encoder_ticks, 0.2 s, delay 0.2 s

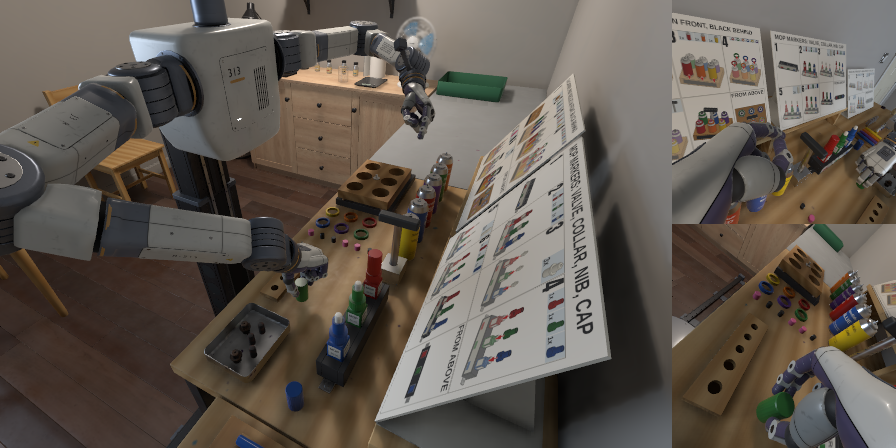R joints 90 69 -122 118 108 -35 -56, 381 -216 58, 0 0 -100, 6 100 0, 25, tips 15 23 124, 24 62 126, 6 65 125, -10 40 66, -21 39 59. L joints 92 76 -96 121 122 -33 23, 455 153 284, -26 -72 -64, -94 34 0, 0, tips 33 -78 95, 28 -110 121, 5 -40 64, -9 -38 59, -22 -37 55. Torso joints 779. Base. Camera 684 -635 601, -37 71 -60, 89 46 -1
3069,2830,660,3396,3272,1655,1407,25,15,23,124,24,62,126,6,65,125,-10,40,66,-21,39,59,3094,2913,953,3424,3432,1672,2313,0,33,-78,95,28,-110,121,5,-40,64,-9,-38,59,-22,-37,55,779,0,0,2048

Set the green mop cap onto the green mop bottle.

3136,2675,786,3159,3526,1223,975,7,16,36,122,23,58,124,6,58,123,-10,40,61,-21,39,56,3096,2914,954,3424,3434,1670,2313,0,33,-78,95,28,-111,121,5,-41,64,-10,-38,58,-22,-37,54,777,0,0,2048
